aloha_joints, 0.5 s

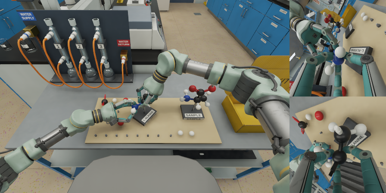R joints 78 21 -87 81 -101 83 -20, 512 12 878, -17 44 -88, -64 -73 -24, 23, tips 0 -18 144, 24 9 146, -13 6 143. L joints 27 42 -51 101 -59 27 148, 497 56 871, 39 -91 -11, -80 -28 -54, 28, tips 0 22 145, 14 -14 145, -21 -11 147. Torso joints 354. Base. Head 0 48. Camera 105 3 1387, 66 0 -75, 0 -100 0
[0.474, 0.741, -0.889, 1.769, -1.036, 0.464, 2.589, 0.20, 0.000, 0.022, 0.145, 0.014, -0.014, 0.145, -0.021, -0.011, 0.147, 1.368, 0.368, -1.520, 1.416, -1.767, 1.446, -0.350, 0.16, 0.000, -0.018, 0.144, 0.024, 0.009, 0.146, -0.013, 0.006, 0.143, 0.354, 0.000, 0.000, 0.000, 0.001, 0.839]

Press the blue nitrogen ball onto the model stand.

[0.472, 0.735, -0.887, 1.766, -1.035, 0.466, 2.584, 0.24, 0.000, 0.025, 0.145, 0.017, -0.015, 0.144, -0.023, -0.013, 0.146, 1.365, 0.372, -1.516, 1.415, -1.763, 1.446, -0.352, 0.35, 0.000, -0.033, 0.146, 0.030, 0.016, 0.147, -0.028, 0.017, 0.146, 0.354, 0.000, 0.000, -0.001, 0.002, 0.839]
